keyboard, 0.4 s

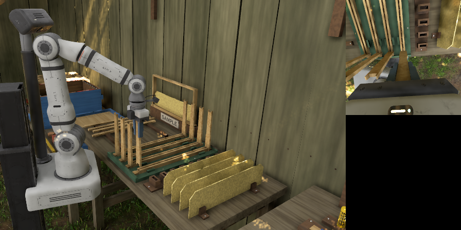R -135 528 1188, 1 100 1, 59 0 -81, 26. Base. Camera 748, 1 34 94, 100 -3 0

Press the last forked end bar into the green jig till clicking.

> a6 f6 s3 x26
